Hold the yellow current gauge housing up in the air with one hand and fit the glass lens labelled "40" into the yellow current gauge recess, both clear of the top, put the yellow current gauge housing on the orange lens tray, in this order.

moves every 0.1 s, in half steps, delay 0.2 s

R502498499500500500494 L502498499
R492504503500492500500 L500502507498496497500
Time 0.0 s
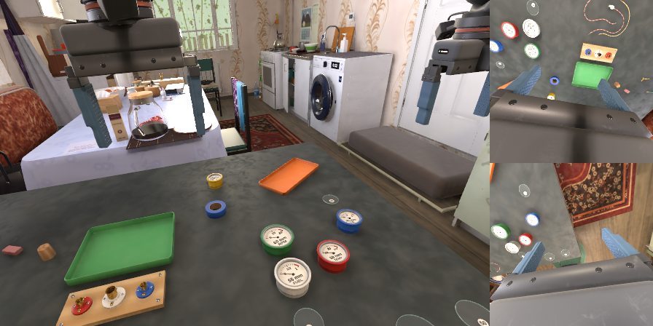C528 R590539357500600500598500517110e704502304 L468525322500600500401500483110e384487228

R480516509500480500487 L498512518495490493495
R470526516500470500500 L497522531492482489500
R462530519500466500493 L497532544488476484492
R462530519500464500500 L497536548487474482500
R462530519501464502493 L497534551488472479497
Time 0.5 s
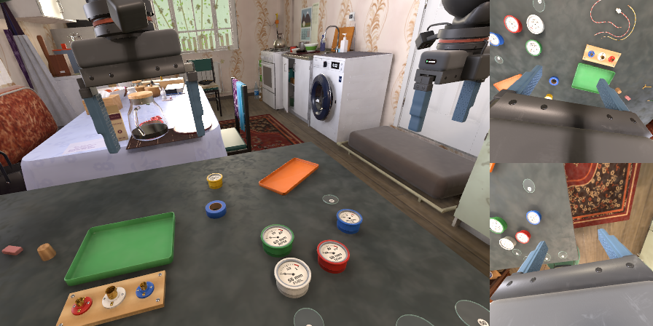C528 R585543360500600500594500533090e700503307 L467529327507600495404505473102e385489231

R462530519501464502500 L497534551488470479500e516522537
R461530518500464500492 L498534553486470480497
R464530518502462499500e454514525 L498534553487472482500
R465530520503464500493e457514523 L496536554487472482497
R465528517501464502500e461520520 L496534554489472481500
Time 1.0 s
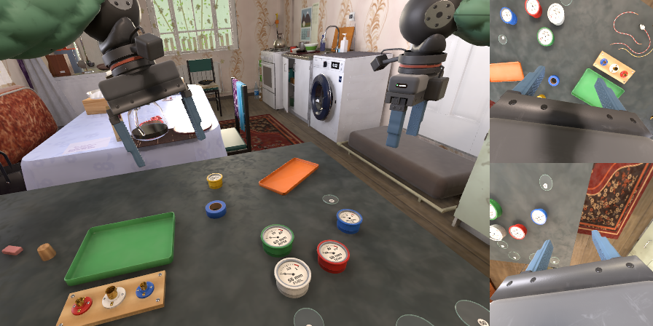C528 R574552366500600499578500563075e690508313 L466540342528595487417517447096e388495238

R467528516501464502493e459518522 L498534556488472479496
R472530515500464500500 L498536556486472480500
R472526515500462500493 L499534554486472480497
R473528514500462500500 L498532556487470482500
R475526513501464502497 L498532556489470481497
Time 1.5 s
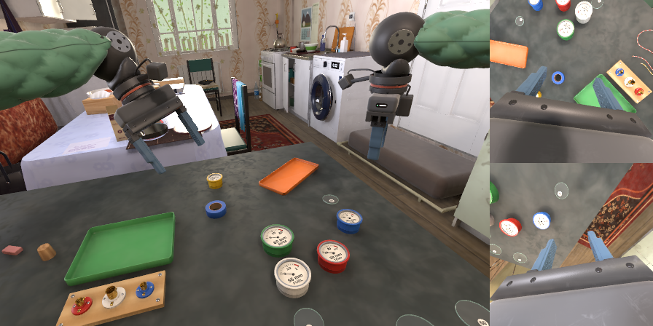C528 R565561371500600500551500586054e681511318 L464550358548586485437522425086e391502246

R473530514501466502500 L498532556488470479500e527538542
R472536515500470500500 L497532551487472482497e529532541
R467542516500472500500 L498530550487472482500
R467548519501472502500e454526515 L497532548487472482497
R468550517501472502500 L497526548489472481500
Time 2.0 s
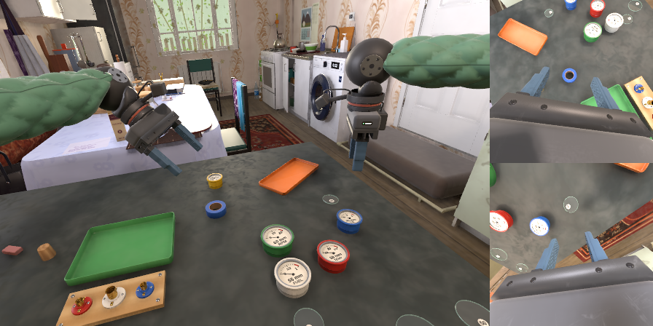C528 R557571375500600499521501598051e673515321 L463560373566574490464520409080e396511253

R475552513503470500500 L498526546488472479500
R480546507502472499500 L496530549486470480500
R487536506500478500500 L495538555487472482500
R492520503501486502500 L495544559488474484500
R500508500 L495550559490476485497e557566550
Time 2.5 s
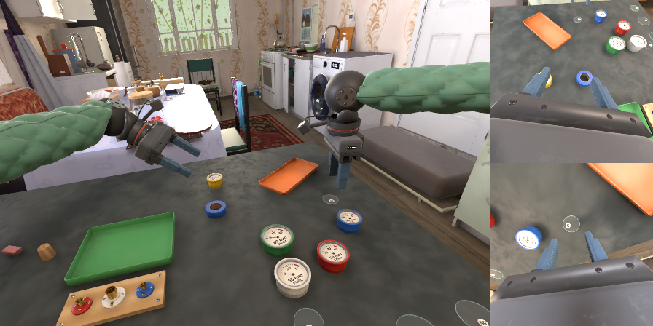C528 R550584379501600500495500600051e664521324 L461569387580560501493512401077e401521259

R502498499 L496548554491480487500e562570547
L497542541494482487500e556568541
L497532531495484489500e547556533
L498522521495488493500e541540527
L501510512498492497500e533524526
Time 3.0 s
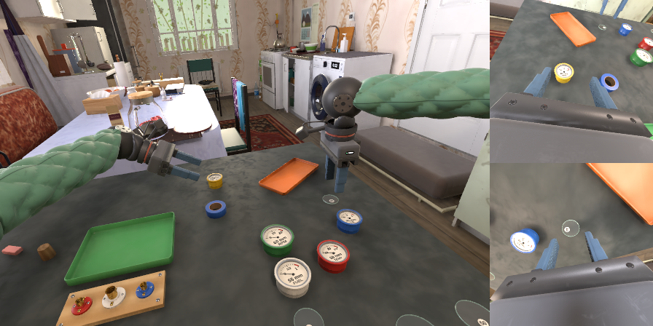C528 R549587380500600500491500600051e663523324 L459582401586549512513502401074e411535267

R502496499 L502502503
hold
hold
L502496499
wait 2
R503494498 L503492498
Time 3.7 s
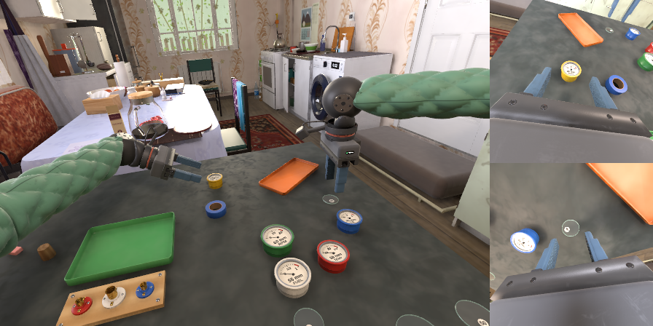C528 R549587380500600500491500600051e663523324 L459585404587547515517500402074e413540269

L503490498
hold
hold
hold
R500514497 L517512500500500500497
R500530497 L533528501
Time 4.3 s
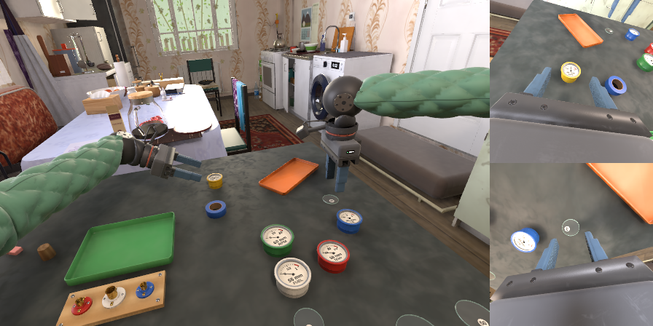C528 R549586380500600500491500600051e663522324 L459584404587547515517500402074e413539269

R502538499 L538536502
R500534500 L534532503500500500495
R500530497 L531524503
R500524497 L524518500
R502512499 L514508500
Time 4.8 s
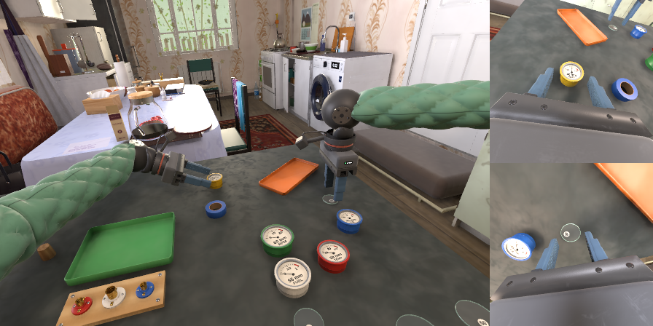C528 R549594380500600500491500600051e663527324 L466591405587547515517500401066e416544270

R502506499 L507502500
hold
hold
R502498499500500500485 L503496498500500500464
hold
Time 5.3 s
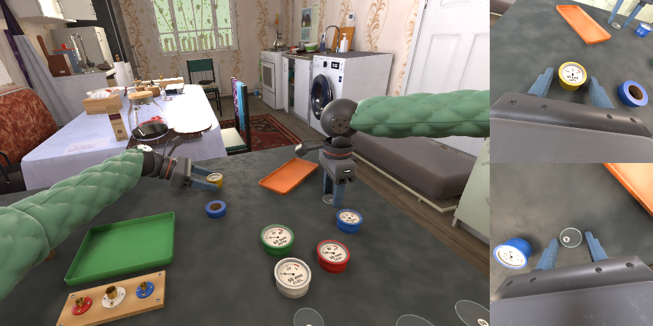C528 R549598380500600500491500600051e662529324 L469595405587547515517500401066e418546271

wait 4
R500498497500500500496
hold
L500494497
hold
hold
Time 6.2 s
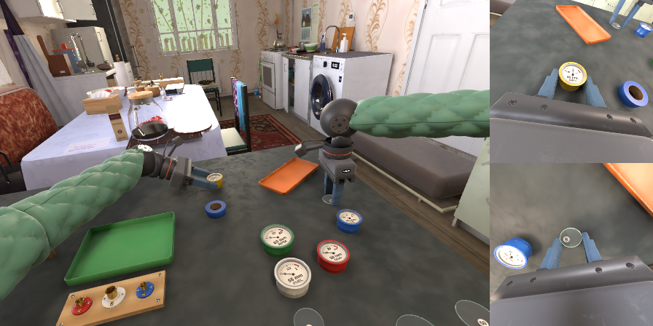C528 R548598379500600500491500600039e662529324 L469595405587547515517500401046e418546271

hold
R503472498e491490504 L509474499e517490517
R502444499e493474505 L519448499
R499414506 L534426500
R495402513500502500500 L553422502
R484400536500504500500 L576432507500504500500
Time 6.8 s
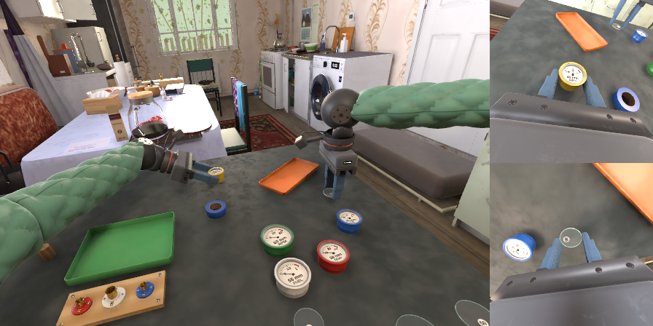C528 R548591380500600500491500600039e663525324 L472588405587547515517500401046e417542271

R474414557500506500500 L592452509500508500500e549488546
R466430573500508500500 L600472510500510500500e559494549
R462442578500508500500 L602484509500510500500e565502550
R460452575502506499500 L603488508500510500500e569506549
R458466569503506500500 L601484507502510499500e572508550
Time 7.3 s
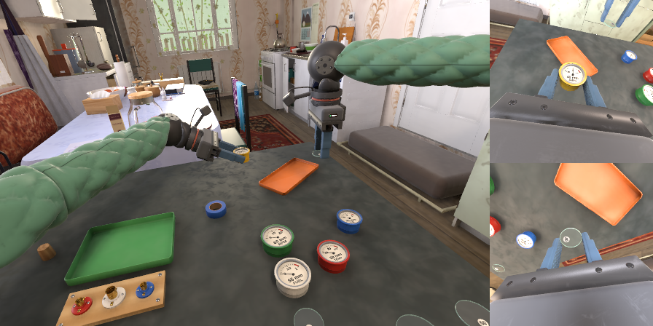C528 R542568394500600499497501600039e653515327 L494575408588547510511500401046e421537276

R458482559 L595486506502510499500e573506549
R461498545 L585490506500508500500
R467510530 L571492507501506502500
R475514520 L562492505501504502500
R487508509 L548492503500504500500
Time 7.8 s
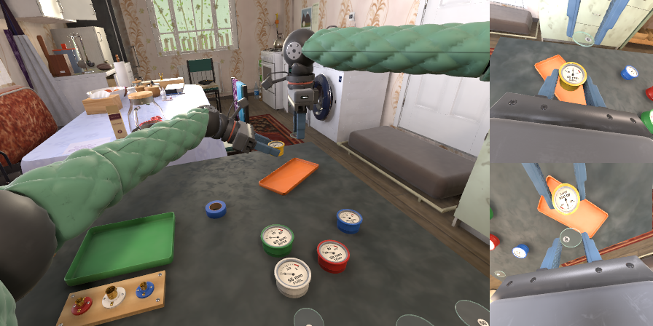C528 R530563410500600499500501600039e631511330 L519573411588547502503500400046e434536286

L537492501
L522494499
hold
hold
hold
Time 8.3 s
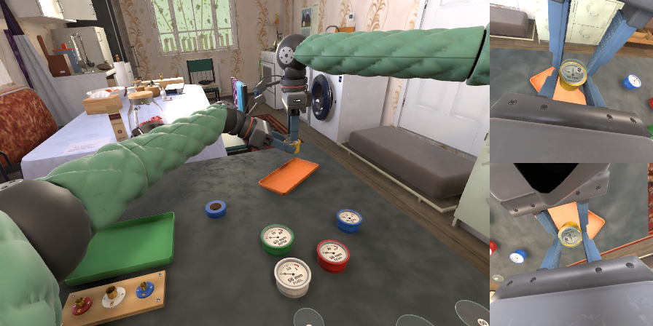C528 R528565412500600500500500600039e626512330 L528572412588547500500500400046e441536290

hold
hold
R503496498
R505496497
hold
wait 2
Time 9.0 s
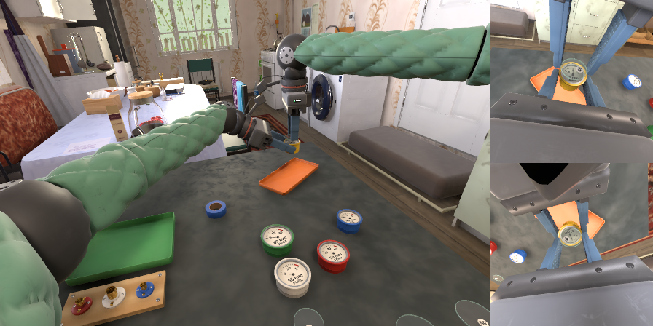C528 R528565412500600500500500600039e626512330 L528573412588547500500500400046e441536290

R500504497
R502512496
R502512496
R503506498e478506501
R503502498e476506500 Le526500516
hold
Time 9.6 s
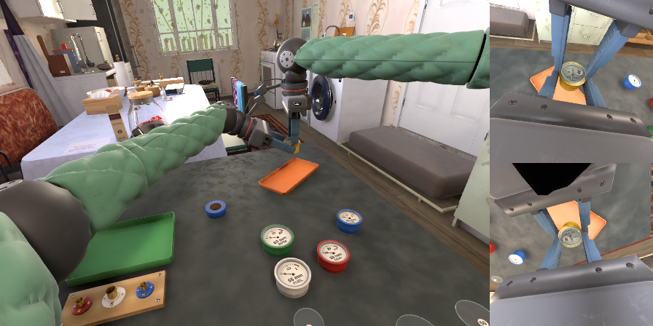C528 R528568412500600500500500600039e626513330 L528573412588547500500500400046e441536290

hold
hold
hold
hold
R500496497500500500510
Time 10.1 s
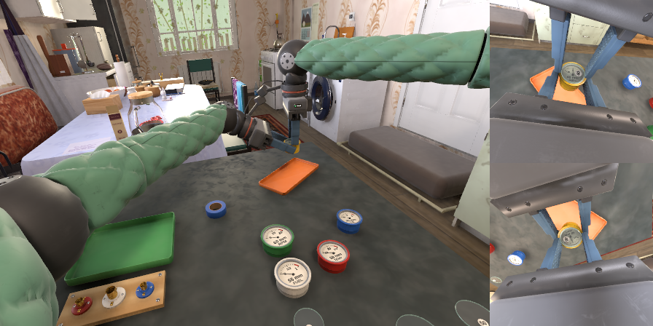C528 R528568412500600500500500600039e627512330 L528573412588547500500500400046e441535290

R500496497500500500505
hold
hold
hold
hold
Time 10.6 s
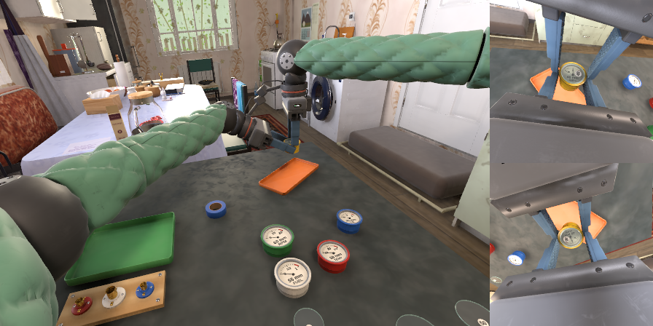C528 R528568412500600500500500600046e626512330 L528573412588547500500500400046e441535290

hold
R503492498
R502488496
R500488497
R499492498
R499496498
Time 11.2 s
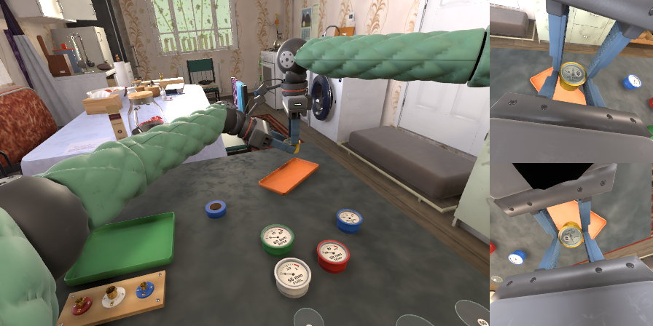C528 R528567412500600500500500600044e626512330 L528573412588547500500500400046e441535290

hold
R500496497500500500474
hold
hold
hold
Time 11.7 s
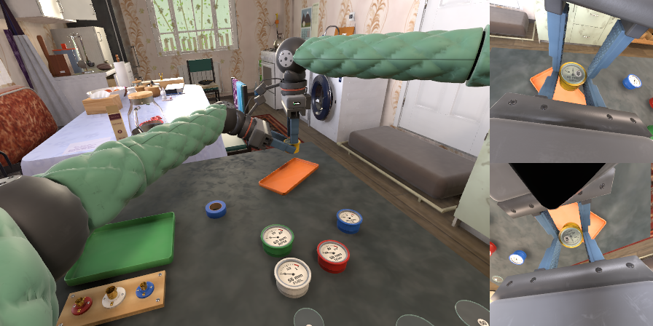C528 R527567412500600500500500600044e626512330 L528573412588547500500500400046e441535290

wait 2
R503498498
R503502498
R502506499
R502508499
R500506497
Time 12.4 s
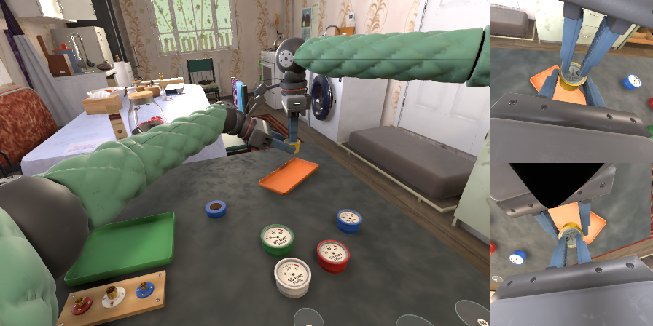C528 R528567412500600500500500600018e626512330 L528573412588547500500500400046e441535290

R502504496
hold
hold
hold
R503488498
R506472498500500500508 L500496497
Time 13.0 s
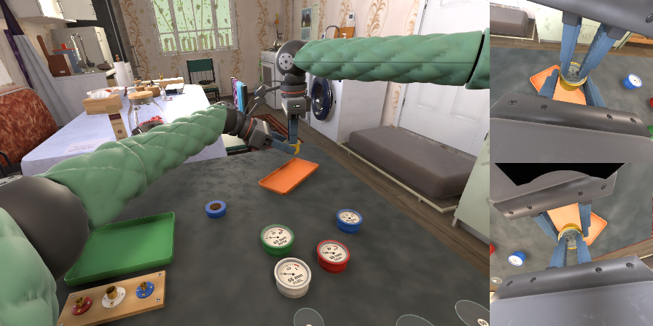C528 R527568412500600500500500600018e626513330 L528573412588547500500500400046e441535290

R523456498 L500514497
R545450498500500500518 L500534497
R563456499e537488496 L503552498
R572468498500500500508e544492496 L502564499
R565476498e535498495 L502558499
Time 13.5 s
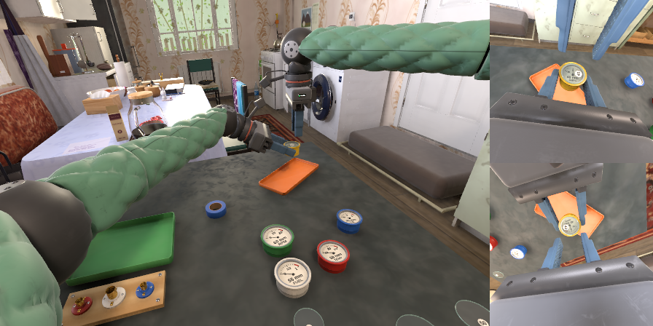C528 R532561412500600500500500600038e630510330 L528576412588547500500500400046e441537290

R557480497498500501505 L500552497e542540514
R542480497e516506498 L500534497
R532482497 L500518497
R518496495 L499518496
L500506500
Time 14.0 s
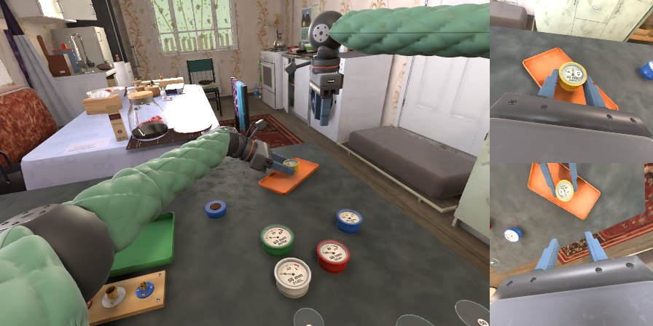C528 R548554412500600500500500600051e645505329 L528590412588547500500500400046e445544290

L500498500
L500498497
R500496497
hold
hold
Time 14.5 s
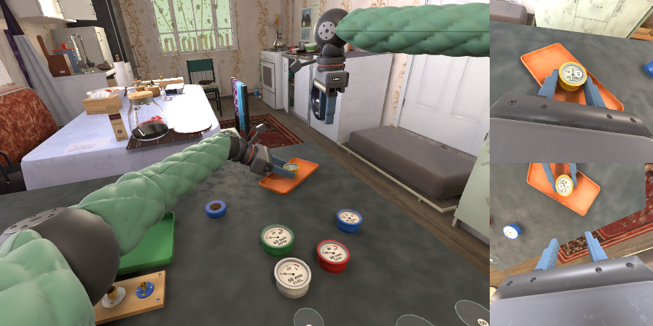C528 R550554412500600500500500600051e647506328 L528594412588547500500500400046e446546290

hold
R499498498
R498498497
hold
R499496498 L499496498
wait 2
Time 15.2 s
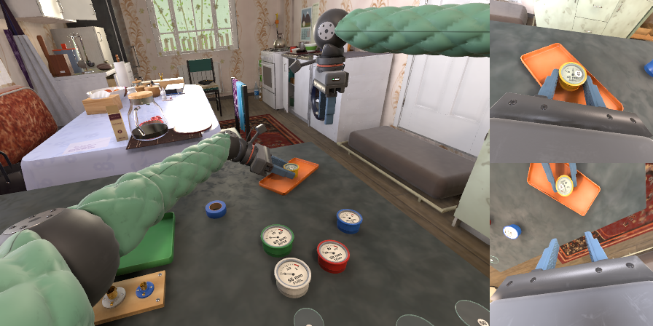C528 R550554412500600500500500600051e646506328 L528594412588547500500500400046e446546290

L500496497500500500511
hold
hold
hold
L490490497
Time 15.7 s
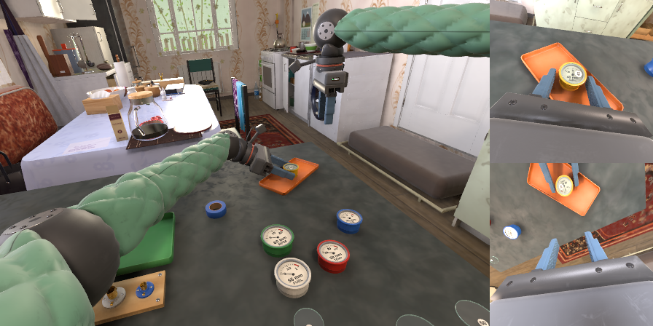C528 R550554412500600500500500600051e646506328 L528594412588547500500500400057e446546290

L476476497
L459458497
L449444497500502500503
L449436497500502500510
L454436498e500472507
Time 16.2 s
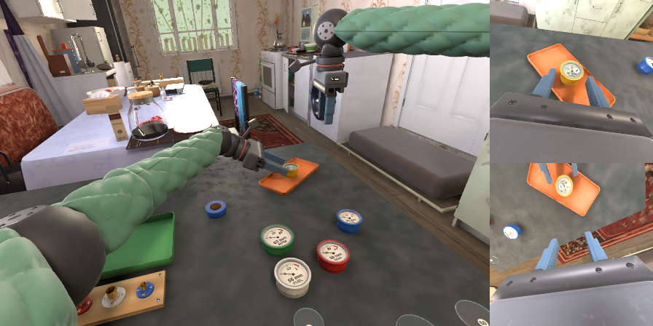C528 R550554412500600500500500600051e646506328 L521588412588547500500500400057e443544289

L460440499500500500509
L467448499
L474454498
L482464498
L489474498
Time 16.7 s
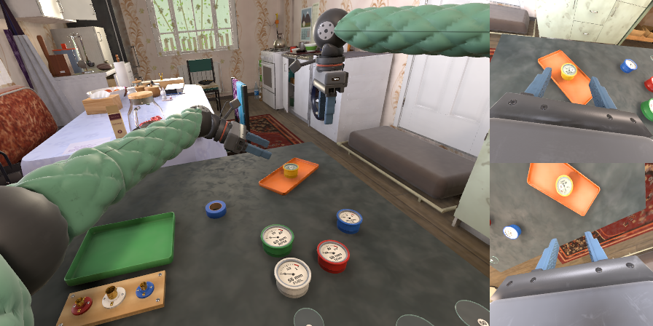C528 R550554412500600500500500600051e646506328 L510573412588547500500500400072e436536287

hold
L500496497500500500503
hold
hold
hold
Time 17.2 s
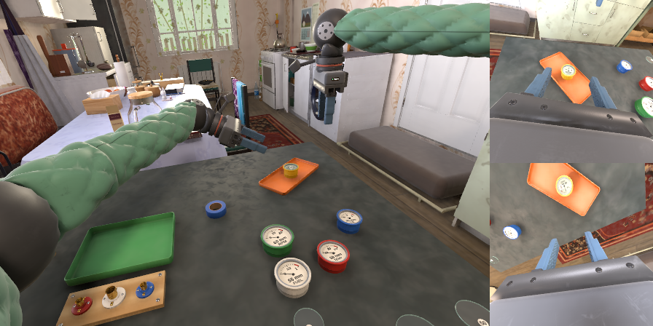C528 R549554412500600500500500600051e646506328 L508570412588547500500500400075e435534287

hold
hold
L503496498
L505496497
hold
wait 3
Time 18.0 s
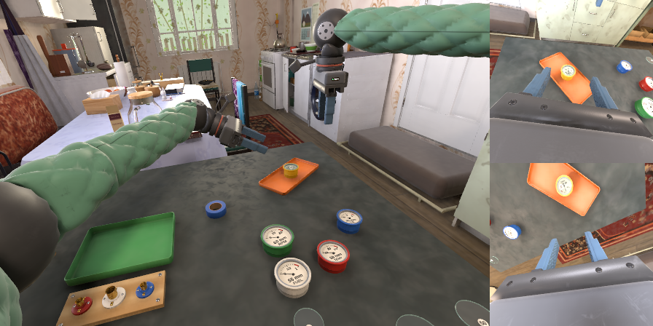C528 R550554412500600500500500600051e646506328 L508569412588547500500500400075e435534287

hold
hold
hold
hold
hold
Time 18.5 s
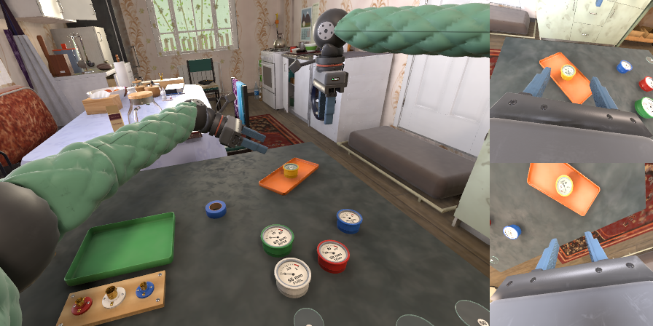C528 R550554412500600500500500600051e646506328 L508570412588547500500500400075e435534287

done
